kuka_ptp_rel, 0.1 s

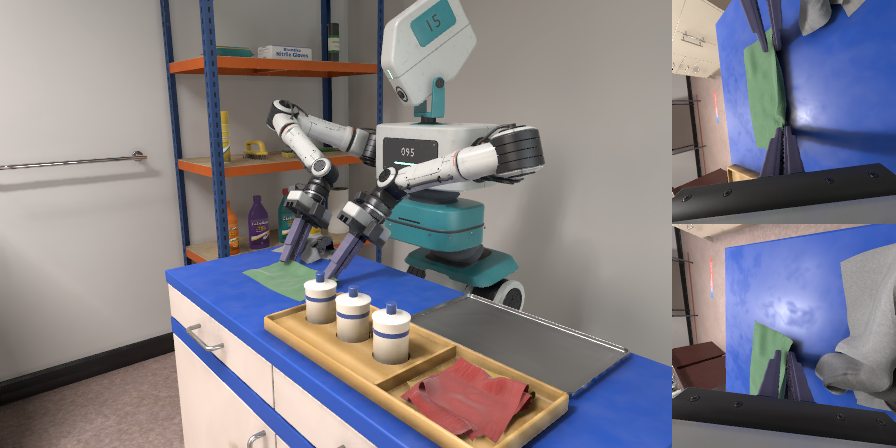R joints 115 31 -124 126 -126 57 15, 491 -80 22, 59 16 -79, -80 -3 -60, 12. L joints 104 39 -112 128 -130 64 11, 484 87 22, 59 -19 -78, -80 -3 -60, 3. Torso joints 219. Base. Camera 1114 934 404, -59 -77 -24, -79 61 -1

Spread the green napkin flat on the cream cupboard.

R: PTP_REL {A1 0.19, A2 0.06, A3 0.08, A4 0.01, A5 0.27, A6 0.03, A7 -0.19}
R: GRIP(17.6)
L: PTP_REL {A1 0.22, A2 0.07, A3 0.12, A4 0.01, A5 0.40, A6 0.05, A7 -0.22}
L: GRIP(12.0)
